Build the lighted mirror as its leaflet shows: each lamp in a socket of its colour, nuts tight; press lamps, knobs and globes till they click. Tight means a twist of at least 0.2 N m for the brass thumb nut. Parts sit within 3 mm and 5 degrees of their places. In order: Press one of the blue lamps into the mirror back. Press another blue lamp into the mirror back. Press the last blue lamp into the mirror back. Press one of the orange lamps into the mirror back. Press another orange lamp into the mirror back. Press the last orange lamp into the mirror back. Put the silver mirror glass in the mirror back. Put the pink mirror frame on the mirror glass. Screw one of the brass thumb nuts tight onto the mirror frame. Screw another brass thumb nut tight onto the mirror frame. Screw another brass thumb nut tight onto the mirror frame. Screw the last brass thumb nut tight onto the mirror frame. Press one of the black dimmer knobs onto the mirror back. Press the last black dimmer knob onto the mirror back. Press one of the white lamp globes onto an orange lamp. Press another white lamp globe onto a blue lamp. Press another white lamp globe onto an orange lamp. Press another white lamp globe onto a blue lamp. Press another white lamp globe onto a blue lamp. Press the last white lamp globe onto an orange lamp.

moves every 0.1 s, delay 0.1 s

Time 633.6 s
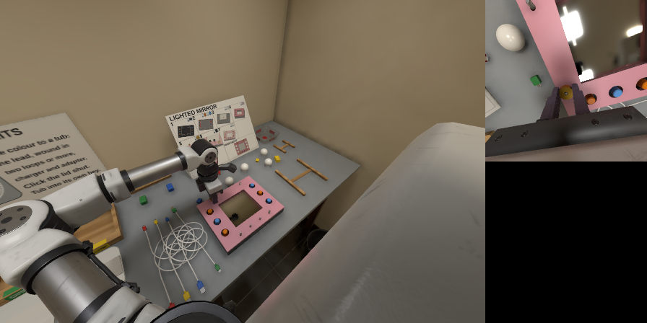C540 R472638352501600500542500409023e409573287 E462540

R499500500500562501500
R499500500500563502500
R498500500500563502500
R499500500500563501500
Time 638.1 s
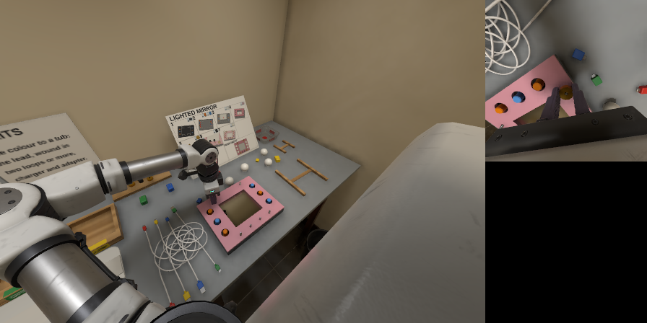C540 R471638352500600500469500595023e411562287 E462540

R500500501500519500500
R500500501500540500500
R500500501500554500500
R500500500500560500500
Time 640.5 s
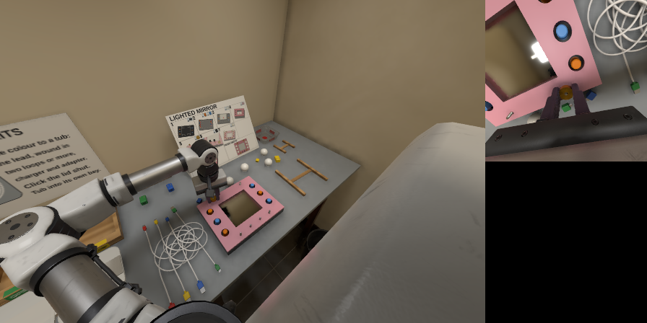C540 R472639352501600500405501468023e408578287 E462540

R499500501500550501500
R499500501501536501514
R499500501501516501509
R499500501500496501500
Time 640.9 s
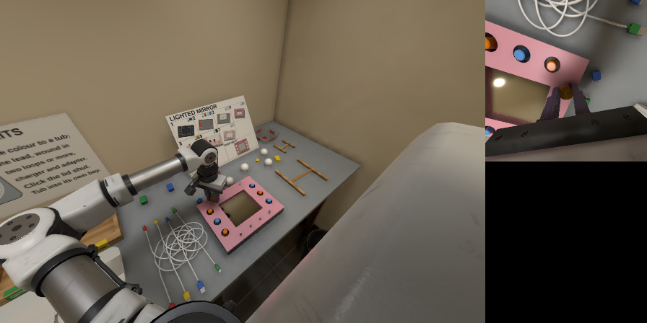C540 R471639352501600500407501538023e408579287 E462540

R499500501500471501500
R500500501500451500500
R501500500501441500500e500499500
R500500500500439500500
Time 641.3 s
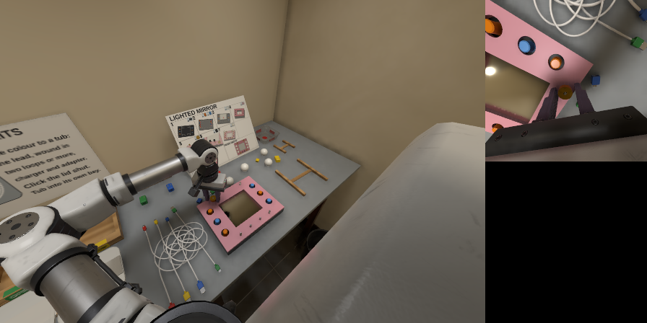C540 R471639352500600500400500506032e408578287 E462540

R500500500500439500500
R500500500500439499500
R500500500501439499500
R500500500501439500500
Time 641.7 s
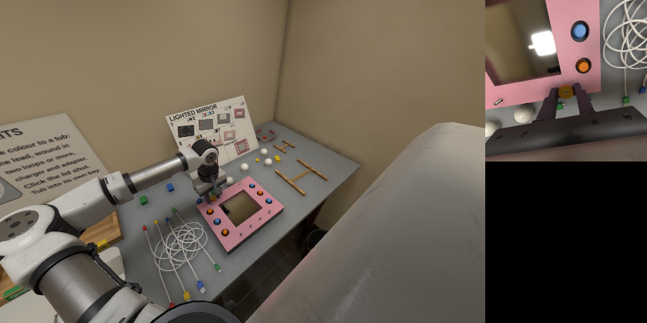C540 R471639352500600500431500427032e409577287 E462540

R500500500500439500500
R500500500500439499500
R500500500500439499500
R500500499500439500500e500499500
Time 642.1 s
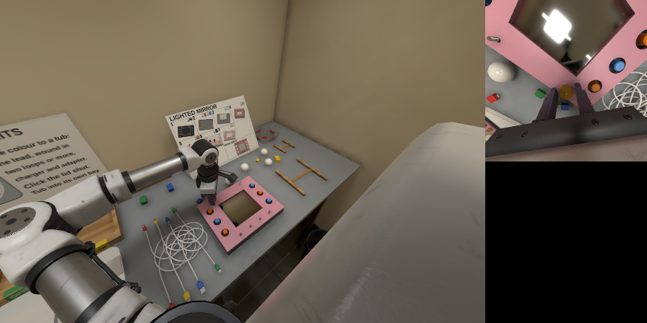C540 R471639352500600500511500401032e409574287 E462540

R500500500500439500500
R500500500501439499500
R500500500501439500500
R500500500500439500500
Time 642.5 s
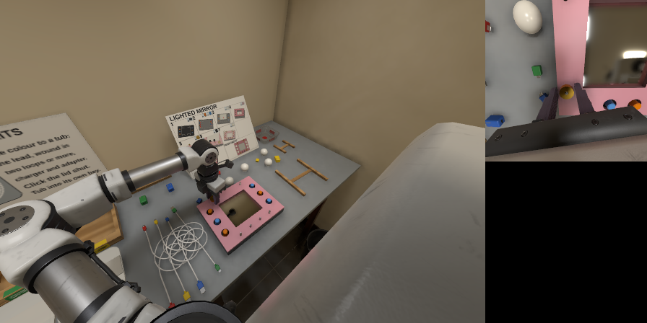C540 R471639352500600500583500445032e409573287 E462540

R500500500500439500500
R500500500501439499500
R500500500501439499500
R500500500500439499500
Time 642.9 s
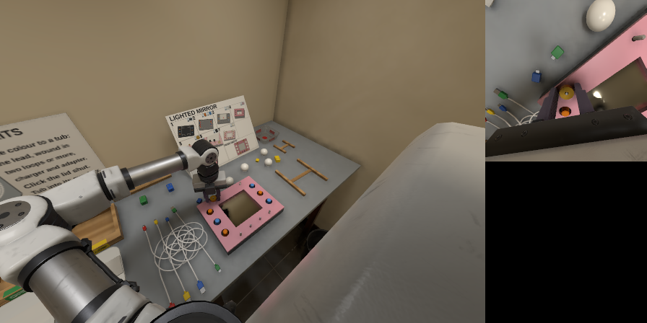C540 R471639352500600500596500528032e409570287 E462540

R500500500500439500500
R500500500500439500500
R500500500500439500500
R500500500500443499485
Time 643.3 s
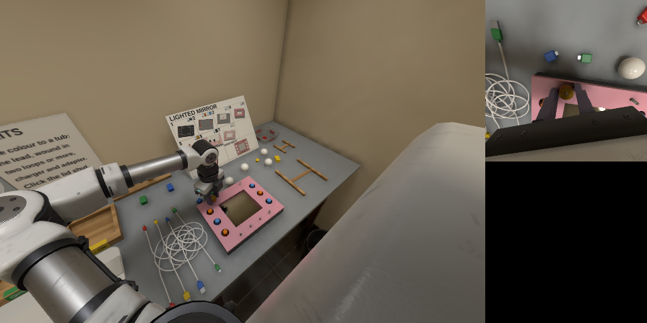C540 R471639352500600500540500592032e410566287 E462540

R500500500500460500500
R500500500500478500500
hold
hold
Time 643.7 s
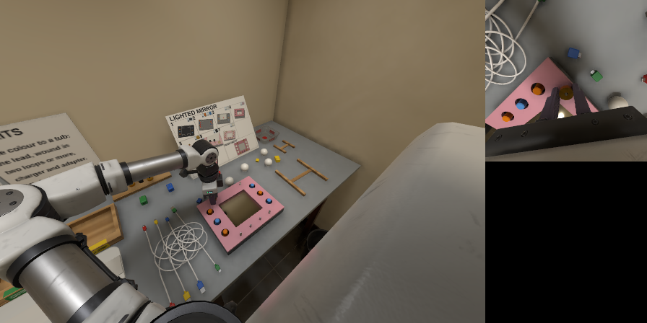C540 R471639352500600500482500598025e411563287 E462540

hold
R500500501500500500490
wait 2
R500500501500517500500e498507500
R500500501500535500500
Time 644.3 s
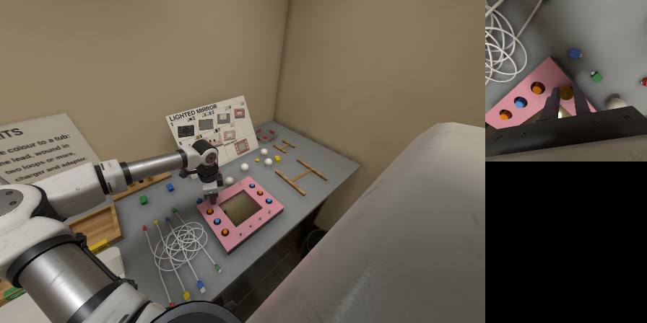C540 R471639352500600500481500598025e411563287 E462540

R500500500500549500500
R500500500500556500500
R500500500500560500500
R500500500500560501500
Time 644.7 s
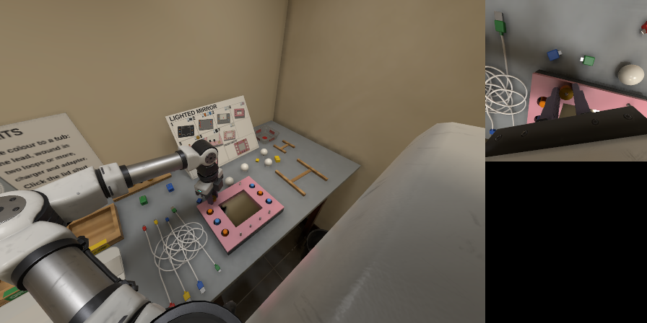C540 R471639352500600500550500586025e410566287 E462540

R500500500500560501500
R500500499500560501500
R500500499499560501500e498510500
R500500499499561501500
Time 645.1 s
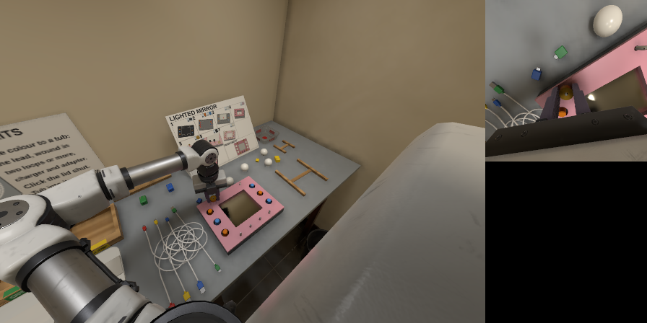C540 R471639352500600501598500518025e409569287 E462540

R499500499499561501500
R499500499500560501500
R499500499500560501500
R499500499499560501500
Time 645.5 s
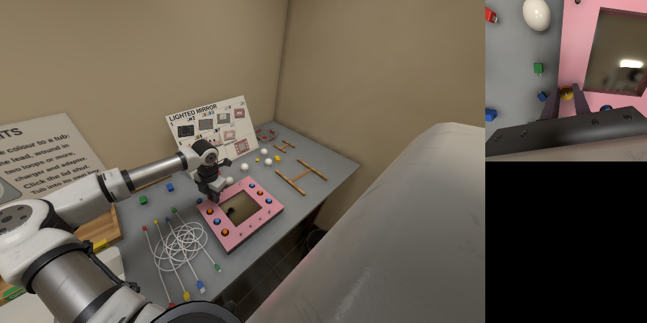C540 R472639352500600501578500437025e409572287 E462540

R498500499499560501500
R498500499499561501500
R498500500500561501500e500508501
R498500500500559501500
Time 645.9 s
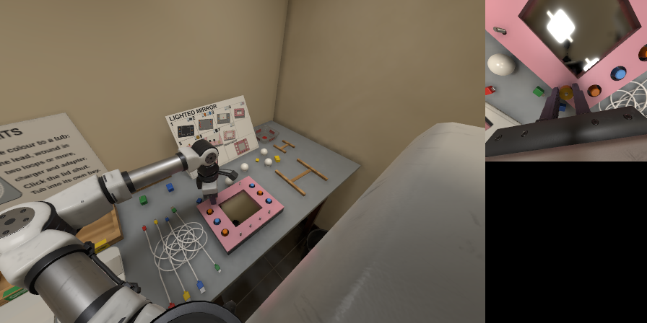C540 R472639352500600500503500400025e409574287 E462540

R498500500500553501500
R499500500500545501500
R500500500500530501500
R500500500500517500500
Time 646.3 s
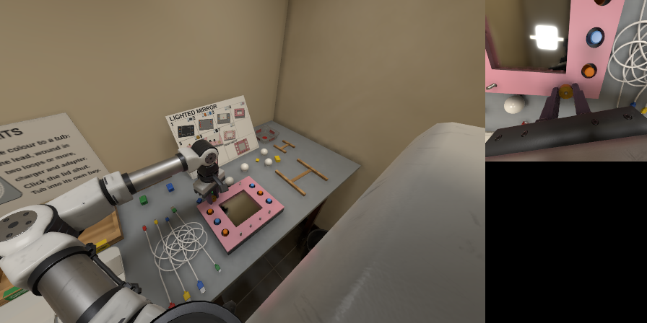C540 R471639352500600501437500422024e408576287 E462540

R500500500500510500500
R500500500500509500500
R500500499500509500500
R500500500500498500500
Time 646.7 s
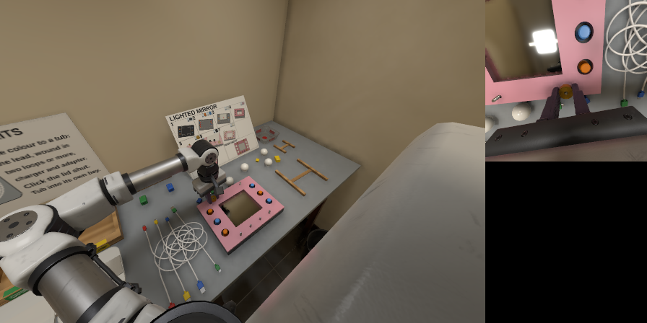C540 R471639352500600501427500432023e408577287 E462540

hold
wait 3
R500500500500499500515
R500500500500499500511
hold
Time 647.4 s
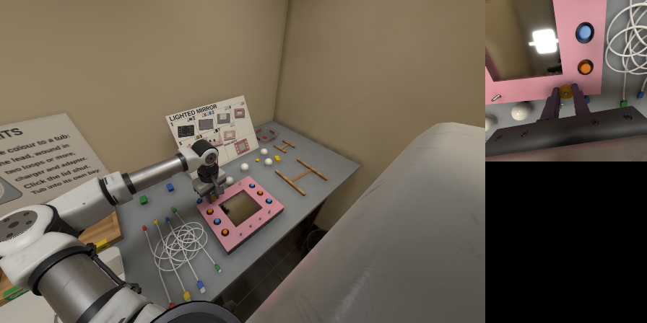C540 R471639352500600501429500430023e409577287 E462540

hold
hold
hold
hold
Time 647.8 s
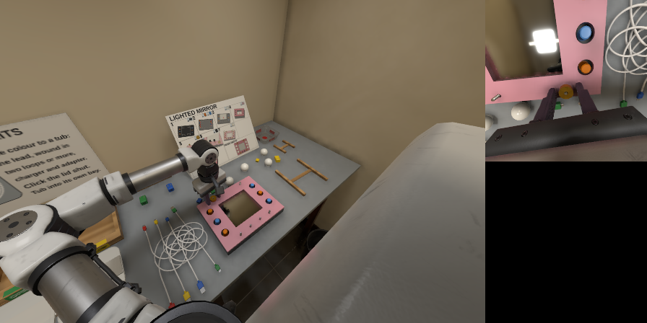C540 R471639352500600501429500430038e409577287 E462540

hold
R500498500
R500491500
R497485501500498500500
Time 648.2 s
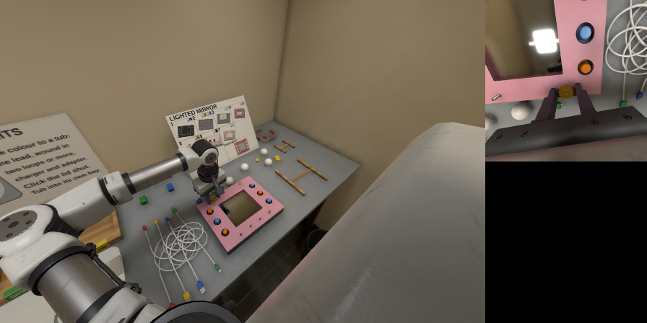C540 R471638352500600501429500429034e409576287 E462540

R489482504500492500500
R479484509500484500500
R465491515500475500500
R454497519500466499500
